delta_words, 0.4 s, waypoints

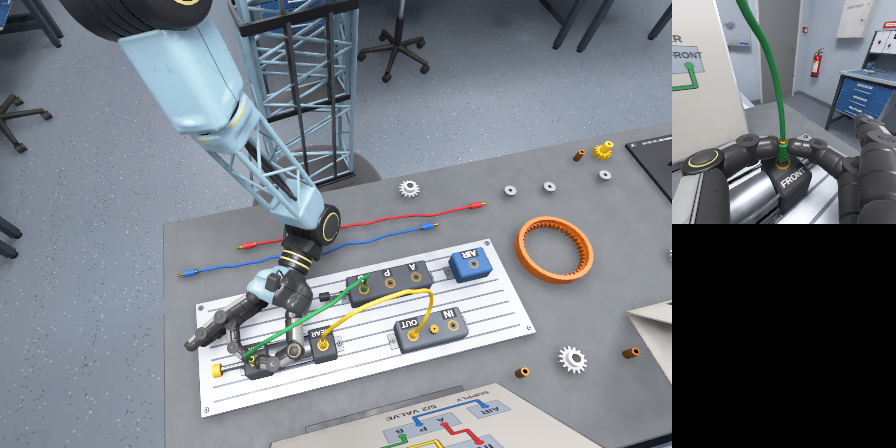R -160 694 129, -38 22 -90, -92 0 39, 6, tips 0 -17 157, 30 99 175, 0 13 159, -30 108 170. Base. Camera 781, -1 86 51, 100 2 0

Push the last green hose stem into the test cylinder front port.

R down 2 away 3 tipnear 1 close 6t500517490m500473483r500500500 B500500500
